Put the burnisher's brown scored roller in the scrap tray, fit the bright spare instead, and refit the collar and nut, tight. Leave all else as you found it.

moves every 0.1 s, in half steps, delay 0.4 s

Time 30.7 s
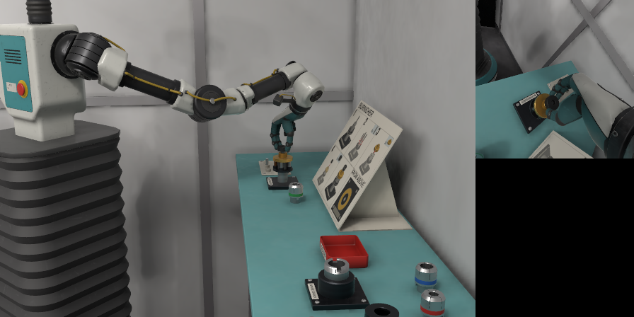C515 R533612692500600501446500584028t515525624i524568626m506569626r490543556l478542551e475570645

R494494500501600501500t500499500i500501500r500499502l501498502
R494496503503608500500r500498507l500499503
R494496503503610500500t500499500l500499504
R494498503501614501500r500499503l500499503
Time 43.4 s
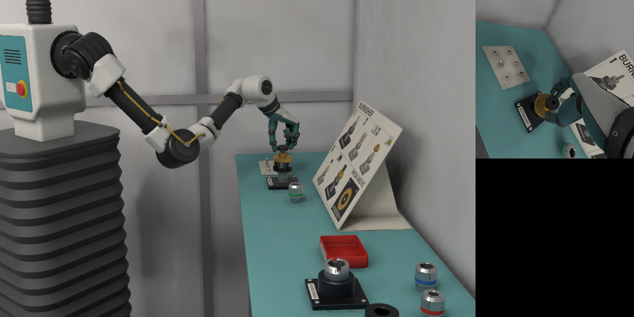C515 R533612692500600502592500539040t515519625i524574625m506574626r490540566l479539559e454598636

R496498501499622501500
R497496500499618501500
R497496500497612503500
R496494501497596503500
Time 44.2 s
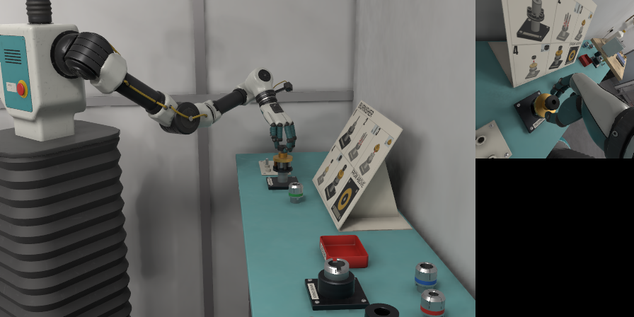C515 R533612692500600501539501408040t515519625i524574625m506574626r490541566l479539559e457578672

hold
Rt500503500i500498500m500497500
Rt500506500i500495500m500494500
R497496500500496500500i500495500
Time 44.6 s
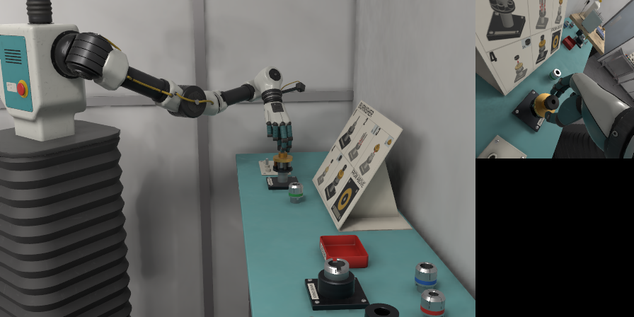C515 R533612692500600501521501402040t515519625i524574625m506574626r490541566l479539559e459571674

R497496500500492500500t500502500i500499500m500499500
R496496498500486500500t501512497i499494499m500494498r500500498l500500499
R497496500499464499500t502522493i499489497m499490496r500500497l500500497
R496498498499436499500t502524492i499488496m499488495
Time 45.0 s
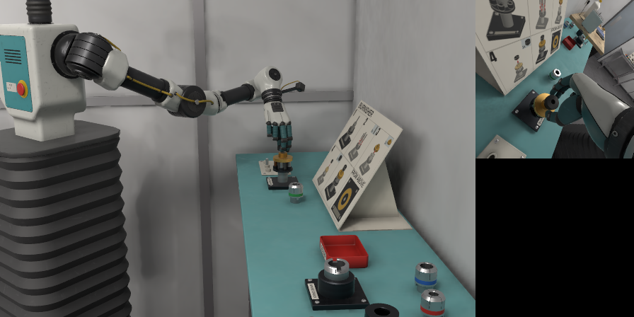C515 R533612692500600501522501402031t515524625i524570626m506570626r490541566l479539559e459572674

R496496498501408499500i499487497m500488496r500500497l501501497
R496496498501392499500t502521494m500489497r500500497l501501498
R497496500500384500500l501501498
R497496500499378499500t501519494i498489497m500490496r500500497l500500498
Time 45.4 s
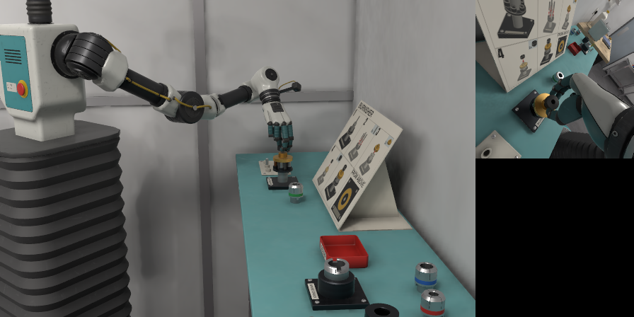C515 R533612692500600500544500410026t515528624i524569625m506568625r490540564l479539557e456580671

R497496500499378499500t501514496i499492498m500493497l500500498
R497496500500378497500t500510497i499494498m500495498r500501497l500500498
R496496501501380499500t500508498i499495499m500496499r500501497l500501498
R496496501500378500500
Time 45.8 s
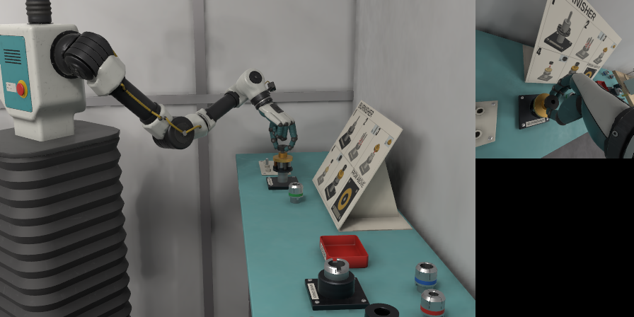C515 R533612692500600501594501465026t515527624i524569625m506567625r490540560l479540554e450595656

R496496501500378500500t501513497i499493498m500494498r499501498
R494496500500378500500t502515496i499491498m500492497l500501499
R494496500501380501500r500501499
R494496500501384501500t502516496r500501499
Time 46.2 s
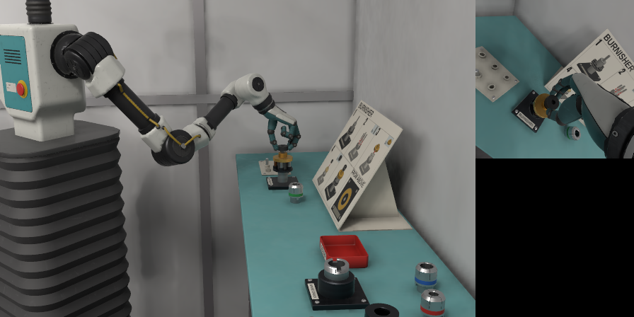C515 R533612692500600500590500544027t515526624i523569625m506568625r490541557l479541552e455598636

R496496501501390501500i500491498
R497496500501394501500
R497496500501398501500
R494496500501406501500
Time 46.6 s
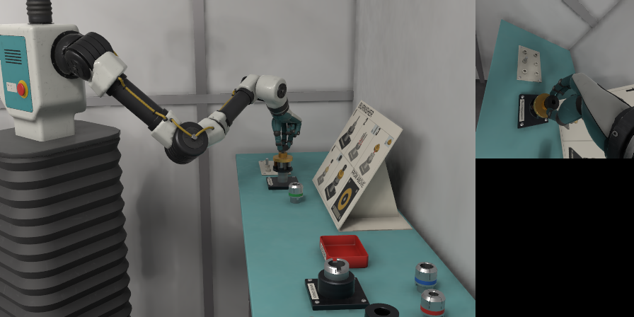C515 R533612691501600499530500595026t514527624i523569625m506568625r490542556l478542551e465588625

R494496500500420500500t502514497i499492498m500493498
R494496500500448500500
R493496498t502513497i499493498m500494498
Rt501513497i499494499m500496499
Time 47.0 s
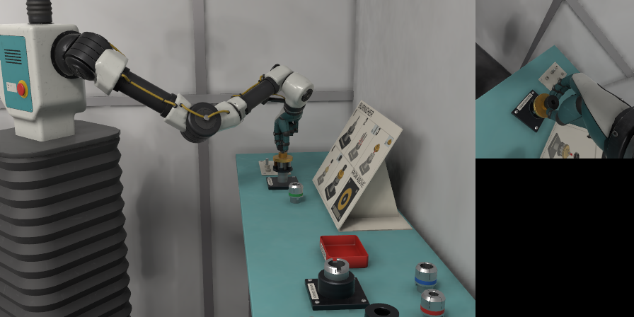C515 R534612692500600501464500593026t514527624i524568625m506568625r490543556l478542551e474576639

Rt501512497i499495499
Rt502511498
Rt501506499i500497499m500498499
R493496498499506499500t500501500i500499500m500499500
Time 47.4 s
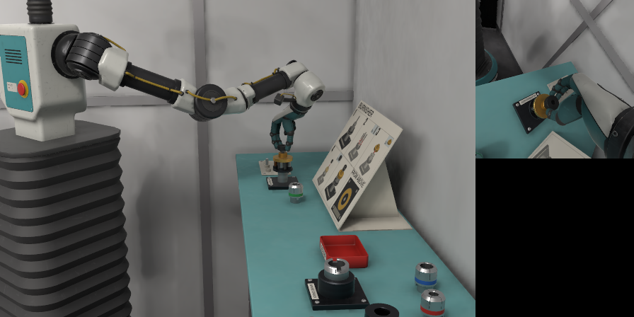C515 R533612692500600501443499582026t514526624i524568625m506567625r490543556l478542551e476568646

R496496498499522499500t500498500i500502500m500502500
R496498498500548500500t500497500i500504500m500504500
R496498496500570500500t501495500i500506500m500506500r500499502l500499501
R494498497500586500500i500504500r500499504l500498504
R494496500500598500500r500498507l501497504
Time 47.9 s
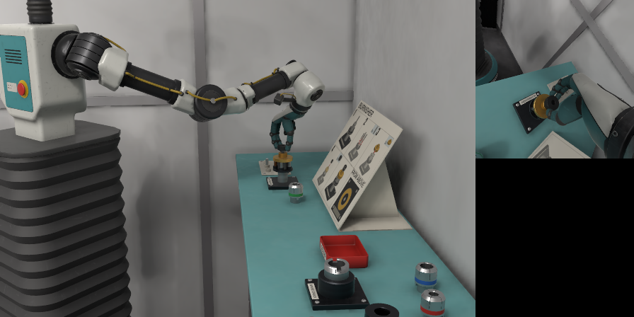C515 R533611692500600501445500584029t514524624i524568625m506568625r490543556l478542551e475571645

R494496503503604500500t501499500l501499505
R494496503503610500500
R494496503503612500500r500500502l500500503
R496496501500616500500r500500502
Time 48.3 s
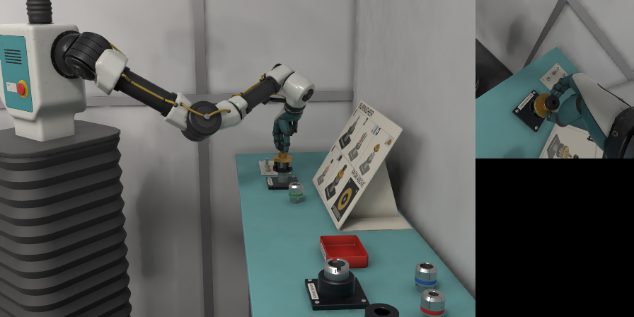C515 R533612691500600500490500600039t514520624i524574625m506574626r490541559l478540553e469583629

R497496503500622500500r500500502l500500502
R497498503500624500500r500500502
R497498503499624501500
R496498501499622501500
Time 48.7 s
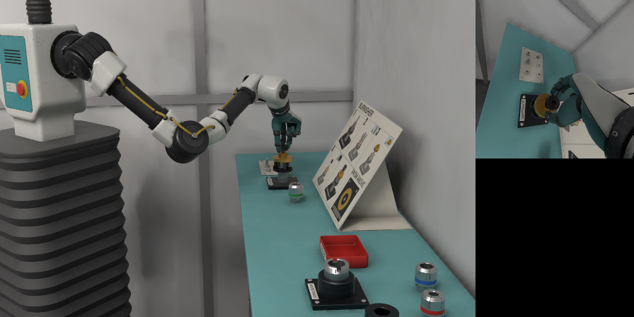C515 R533612691500600501559499580040t515519624i524574625m506574626r490540564l479539557e460594627

R497496503499622501500l501499501
R497498503497624503500
R497496503497622503500
R496496501496620501500
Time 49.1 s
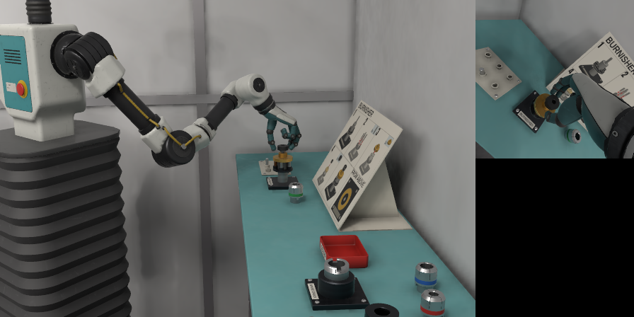C515 R533611692500600502599500511040t515519624i524574625m506574626r490540566l478540559e451598647

R497494500496612501500
R497494500499596501500
R496494498500576500500
R494494497500546500500
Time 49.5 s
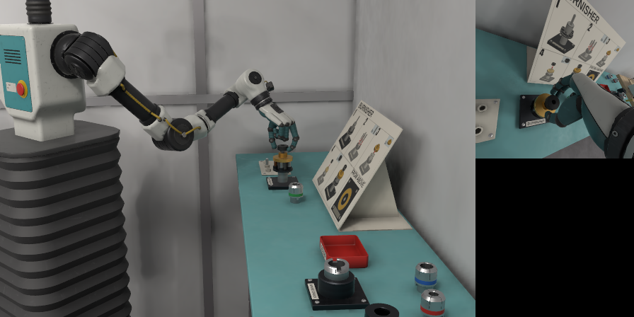C515 R533612692500600502576501435040t515519624i524574625m506574626r490540566l479539560e452587665

hold
hold
hold
hold
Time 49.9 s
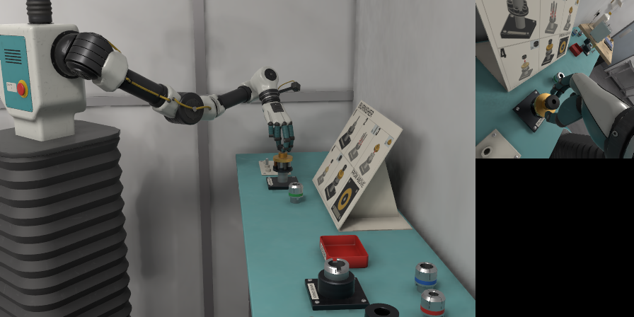C515 R533612692500600501525501403040t515519624i524574625m506574626r490540566l479539560e459572674

hold
R499496501
hold
hold
R497498500
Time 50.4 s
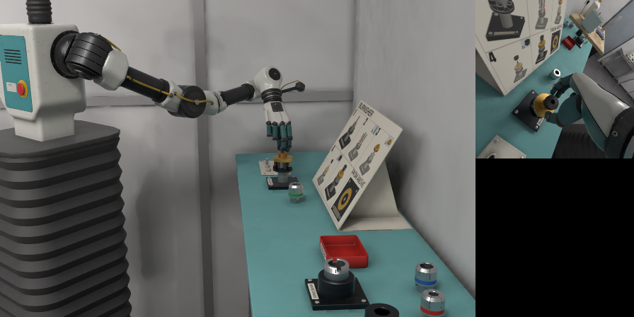C515 R533611692500600501521501402040t515519624i524574625m506574626r490540566l479539560e459572674

hold
hold
R496496498500498500500t500505500i500495500m500494500
R496496498500496500500
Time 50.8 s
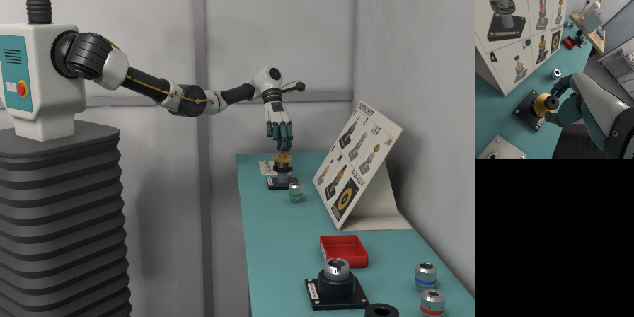C515 R533612692500600501521501402040t515519624i524574625m506574626r490540566l479539560e459571674

R496496498500492500500t500505500i500495500
R496496498500482500500t500503499i500499500m500498499
R497496500499456499500t501514496i499493498m500493497r500500498l500501498
R497496500499430499500t502523493i498489497m499488495r500500497l500500497
R497496500501406499500t502523493i498488497l501500497
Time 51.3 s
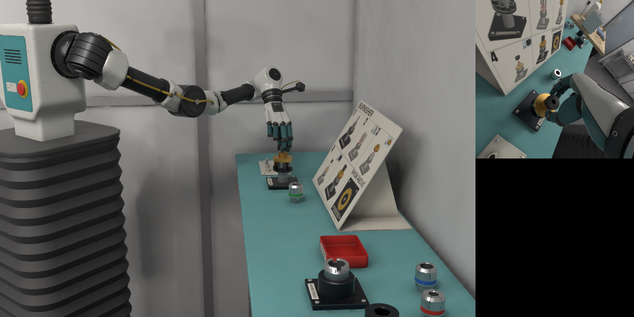C515 R533612692500600501523501403031t515523624i524570625m506570626r490540566l479539560e459572674

R496494498501390499500t502524492i499488497m500487495r500500497l501500497
R496494498499382499500t501518495i499490498m501490497r500500497
R497494500499378499500i499491498l500500498
R497494500499378499500t500517495m500491497r500500497l500500498
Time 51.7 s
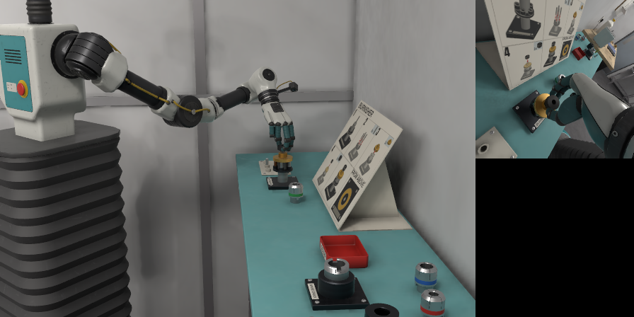C515 R533612692500600500554500416026t516527623i523568625m506568625r490540564l479539558e454585667

R497496500501378499500t500512497i499495499m500494498l500500498
R497496500501380499500t500511497r500501497l500501498
R497496500501378499500l500501498
R497496500500378500500t500511497
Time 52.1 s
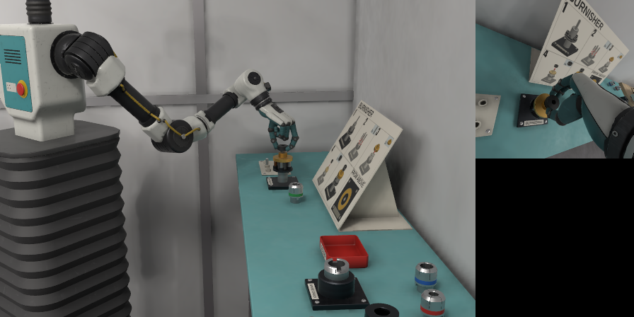C515 R533612692500600500598500479026t516527624i524568625m506568625r490540561l479539555e450597651

R497496500500378500500r500501498l500501499
R497496500501380501500
R497494500501386501500t500512497r499501499l500501499
R497494500501390501500
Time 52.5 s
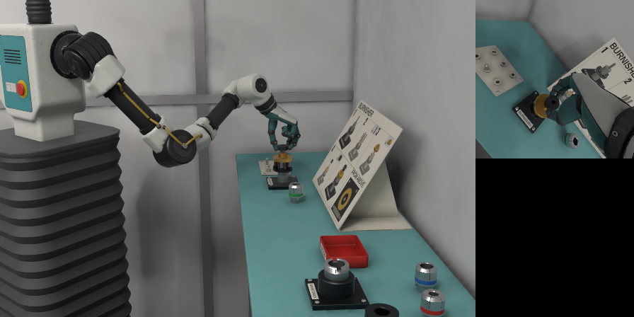C515 R533612692501600500582499557026t516527624i523568625m506568625r490541558l479540552e458596630

R497496500501394501500t500513496i499494498m500493497r499502499
R497496500500400500500
R497494500500412500500
R497494500501426499500t500512497m500494498
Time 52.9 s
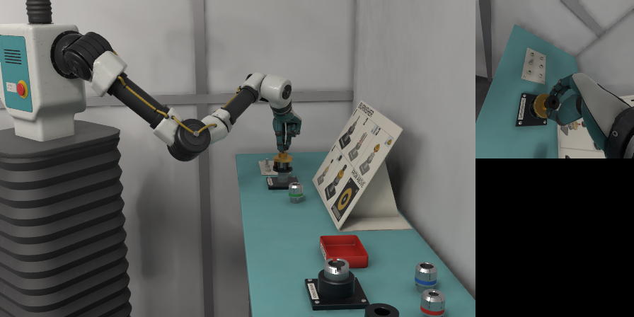C515 R533612692501600500518500598026t515526624i523568625m506568625r490542556l478541551e468585628

R497494500501454499500t500519495i499492498m500491497
Rt501523493i499489497m500489496
Rt501526491i499488496m500488495
R494494500t501524492i499488497m500488496
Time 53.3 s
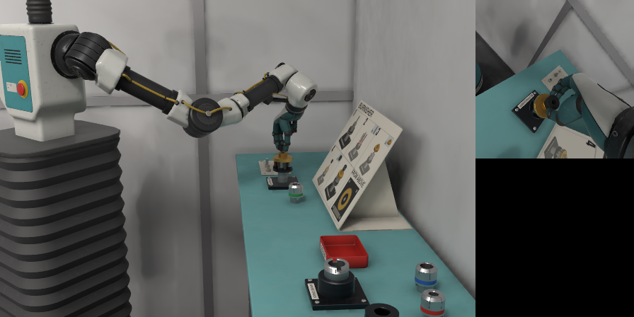C515 R533612692500600500456500590026t515526623i523568625m506568625r489543556l478542551e475571644

Rt500516495i499492498m500492497
Rt499513497i499494499m500494498
Rt499512497i499496499
R494494500500502500500t500506498i499498499m500497499
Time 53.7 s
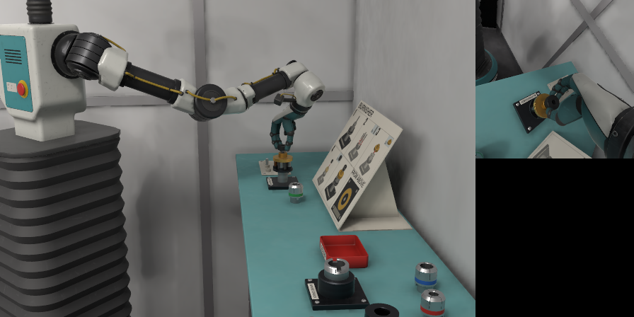C515 R534612692500600501443499582025t516527623i524568625m506567625r489543556l478542551e476568646

R496496498500506500500t500501500i500499500m500499500
R497496500500522500500t500499500i500502500m500502500
R496496498500546500500t500497500i500504500m500504500
R497496497500568500500t500497500i500505500m500505500
R494496497500586500500i500503500
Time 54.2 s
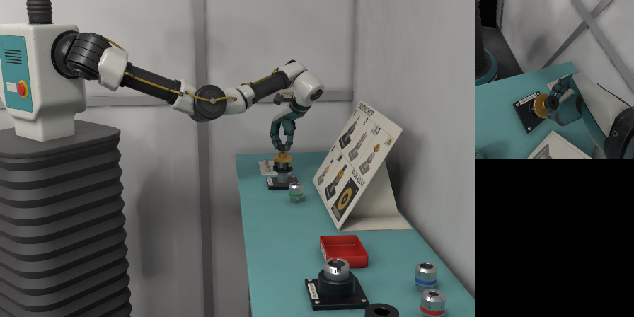C515 R533612692500600501444500583027t515526624i524568625m506568625r489543556l478542551e476569646

R494496500501596501500t500498500r500498502l500499502
R493496501501606501500t500498500m500501500r500499504l500499503
R494496503503608500500i500501500r500498507l501497504
R494498503501612499500l501499505
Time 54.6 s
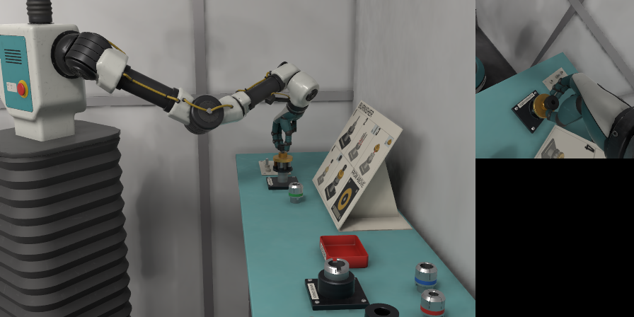C515 R534611692501600500475500597035t515522624i524572625m506572625r489543556l478542551e472580633

R496498501500616500500r500500503
R497498503500620500500r500500502l500500503
R497496503500624500500r500500502
R497498503499626501500l500500502
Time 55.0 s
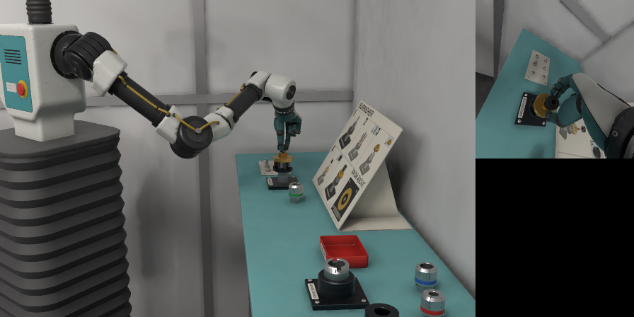C515 R533611692500600500543500590038t515520624i524573625m506574625r490541561l478539555e462592625

R497496503499624501500r500500502
R496498501499624501500l501500501
R496498501499624501500r500499501
R497498500497620503500
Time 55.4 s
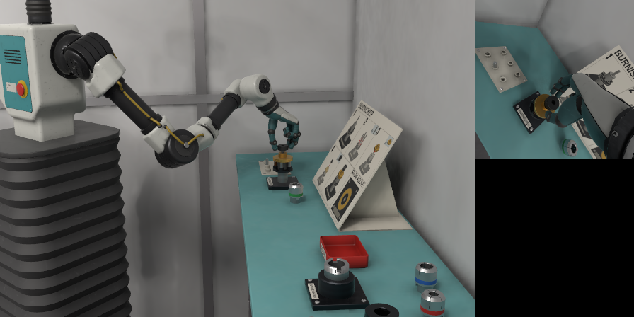C515 R533611692500600502595499531038t515520624i524574625m506574625r490541564l478539558e452599641

R499496501497616503500
R496494501497612503500
R496494501499596501500
R496494498499578501500
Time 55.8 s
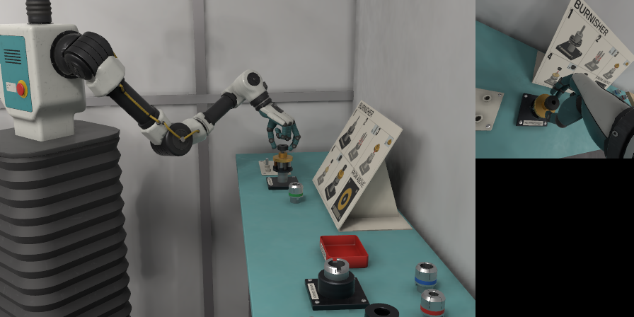C515 R533612692501600502587501451038t515520624i524574625m506574625r490540566l479539560e451591661

R496494498499546501500
hold
hold
R496496498
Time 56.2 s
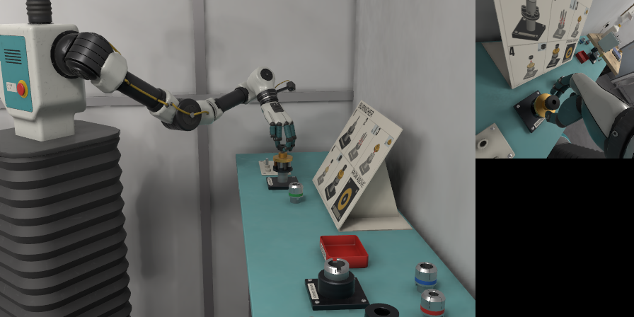C515 R533612692500600501535501406038t515520624i524574625m506574625r490540566l479539559e458574673

Rm500499500
R497496500499498499500t500504500i499496500m500495500
R497496500499496499500
R497498500500492500500m500495500
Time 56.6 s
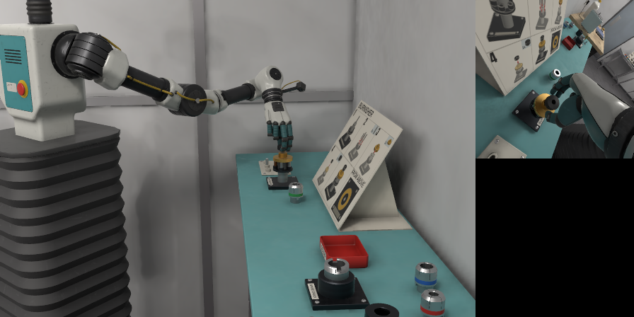C515 R533611692500600501521501402038t515520624i524574625m506574625r490540566l479539559e459571675

R496496498501488499500t500503501i500496501m499500500
R496496498501468499500t500503500i500499500m500497499
R496496501500440500500t501517496i499493498m500491497r500501498l500500498
R496496501500418500500t502527491i499488496m500487495r500500497
R496494498500404500500t502521493i499490497m500489496l501500497
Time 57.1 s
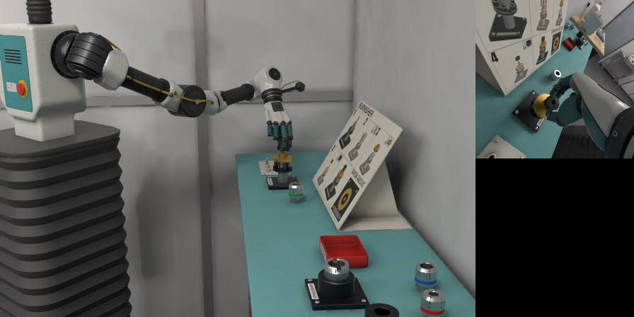C515 R533611692500600500525500403031t515524624i523570625m506569625r490540566l479539559e459573674

R496494498500396497500t501519494i499488497m500488496r500500497
R497494500500392497500t501517495i499489498m500489497r500500497l501501497
R497494500500392497500t501519495
R497492500500394500500t501517495i499491498m499490497r500500497l500500498
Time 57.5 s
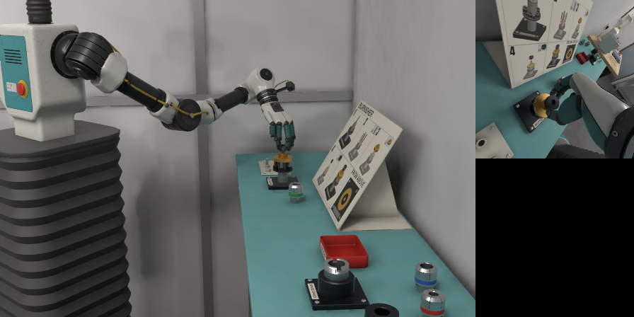C515 R533611692500600501562501421026t515527624i524569625m506568625r490540564l479539558e453587666

R497492500500394500500t500514496i499493498m499492497l500500498
R497492500500394500500t500511497i499495499m500494498r500501497l500500498
R497492500501392499500l500501498
R496492498501392499500t500510498m500495499r500501498
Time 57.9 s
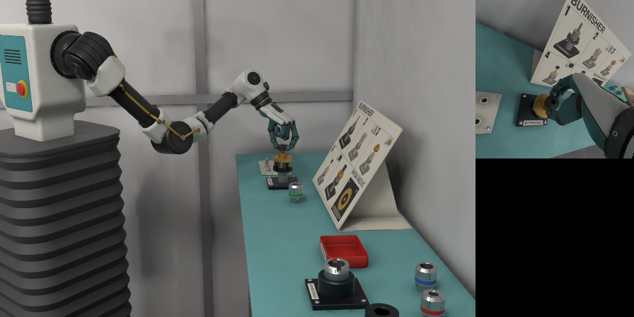C515 R533611692500600501598500481026t516526624i524568625m506567625r490540561l479540555e450597650

R496492498501394499500r500501498l500501499
R497492500500394500500t500509498i499495499r500501499l500501499
R497492500500400500500t500507498i499496499m500495498r500501499
R497494500501414501500t500506499i499497499m500496499r500502499
